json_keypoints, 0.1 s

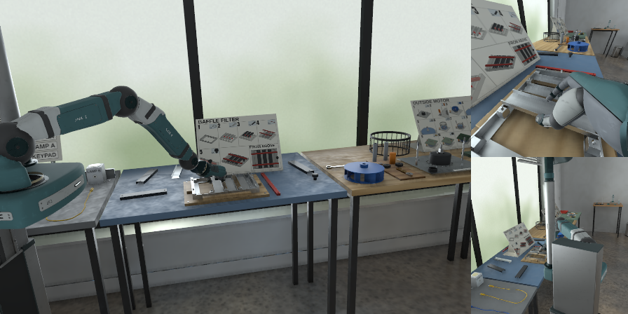R 457 654 48, -17 63 -76, 96 26 0, 22, tips 15 21 124, 15 70 125, 7 44 63. Base. Camera 732 -802 573, -12 95 -27, 99 11 -6
{"arm": {"points": [477.1, 578.7, 138.7, 436.6, 648.9, 47.7, 476.9, 659.8, 47.8], "thumb": [15.4, 20.5, 124.2], "index": [15.0, 70.1, 125.4], "middle": [6.7, 44.5, 62.9]}, "base": [0.0, 0.0, 0.000]}

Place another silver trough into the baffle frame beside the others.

{"arm": {"points": [477.3, 577.5, 136.3, 444.5, 649.7, 45.3, 470.0, 656.6, 45.4], "thumb": [16.4, 34.4, 121.4], "index": [17.2, 56.4, 122.4], "middle": [6.7, 44.5, 62.8]}}
